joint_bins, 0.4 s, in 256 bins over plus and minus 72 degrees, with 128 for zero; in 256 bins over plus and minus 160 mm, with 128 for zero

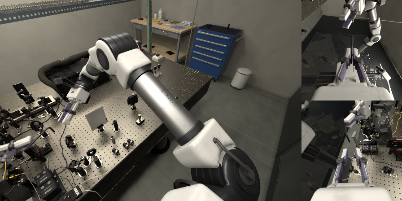R joints 120 2 68 54 -92 -115, 599 -87 1238, -37 82 -42, 91 25 -31, 21. L joints 115 -1 79 78 -106 128, 565 36 1257, -34 -93 10, 9 8 99, 4. Torso joints 832. Camera 115 -62 1652, 50 -55 -67, -73 -68 0

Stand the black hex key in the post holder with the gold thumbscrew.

127 128 124 135 119 112 57 128 128 128 128 128 128 0 128
